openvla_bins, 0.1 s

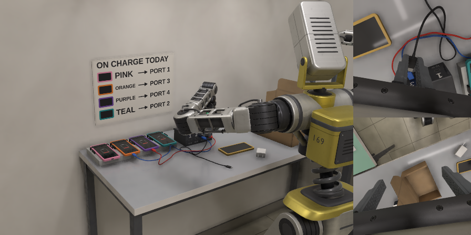R 628 -141 1571, -2 94 33, -91 12 -40, 110. L 137 73 1655, -1 94 33, -100 -3 5, 15. Base. Camera 1518, 2 -94 -33

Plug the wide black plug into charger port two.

128 128 128 128 128 128 255 126 132 132 129 105 120 0 128 128 128
